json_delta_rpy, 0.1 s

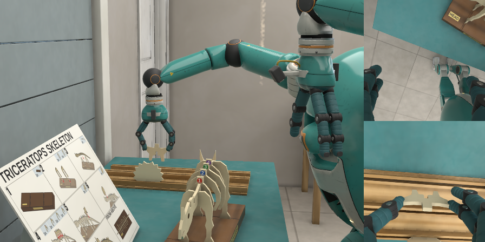R 488 -533 96, -3 1 -100, -97 23 3, 68, tips 0 -39 145, 12 49 147, -12 44 147. L 312 297 299, -1 -1 -100, 0 -100 1, 126, tips 0 75 145, 12 -74 147, -12 -74 147. Base. Camera 689 1082 485, -18 -97 -18, -98 18 0

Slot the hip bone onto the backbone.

{"right": {"position": {"x": -4.4, "y": 21.4, "z": 7.3}, "rotation": {"roll": 0.0, "pitch": 0.0, "yaw": -0.2}, "grip": 0.42}}
